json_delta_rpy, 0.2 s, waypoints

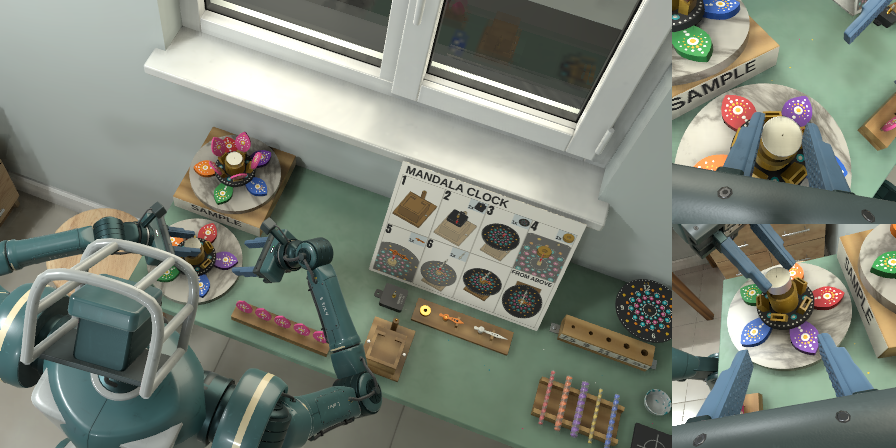R 451 -13 127, -2 77 -64, 100 3 1, 62. L 449 120 101, 51 -59 -62, -76 -65 0, 37. Base. Camera -296 -405 1759, 48 13 -87, 36 -93 7

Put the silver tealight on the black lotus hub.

{"right": {"position": {"x": -0.2, "y": -0.6, "z": -0.7}, "rotation": {"roll": -0.1, "pitch": 0.1, "yaw": 0.2}}, "left": {"position": {"x": 0.5, "y": 1.1, "z": -0.6}, "rotation": {"roll": 0.1, "pitch": -0.1, "yaw": 0.0}, "grip": 0.29}, "base": {"forward": 0.0, "left": -0.1, "turn_left": 0.0}}
